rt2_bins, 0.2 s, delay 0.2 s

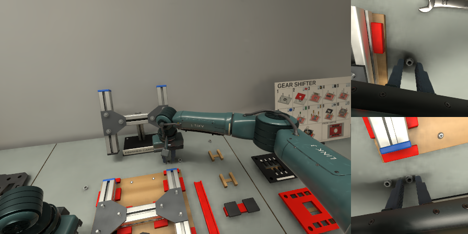R 517 -62 876, 0 0 -100, 0 100 0, 25. L 290 241 876, 0 0 -100, 14 99 0, 25. Base. Camera 115 -16 1382, 79 -15 -59, -18 -98 0

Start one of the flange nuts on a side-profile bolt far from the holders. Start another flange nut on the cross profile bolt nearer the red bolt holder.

0 128 128 128 128 128 128 197 128 128 127 128 128 128 198 128 128 128
